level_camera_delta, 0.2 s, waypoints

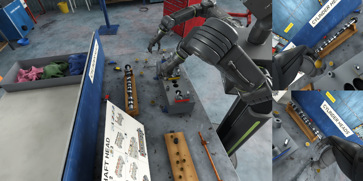R 82 599 938, 1 100 -1, -95 0 -32, 43, tips 12 12 105, 20 67 106, 6 67 105, -9 34 54, -18 32 49. L 111 549 606, -1 100 0, 99 1 13, 23, tips 12 -20 104, 20 -56 105, 5 -56 105, -9 -36 47, -18 -35 43. Base. Camera 773, -6 73 68, 100 9 0

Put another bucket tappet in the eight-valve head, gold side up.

R470560560501514500499t500500500i500500500m500500500r500500502l500500500 L550540540500498499486t501480494i499509498m500509497r500500500l501501500 B500500500
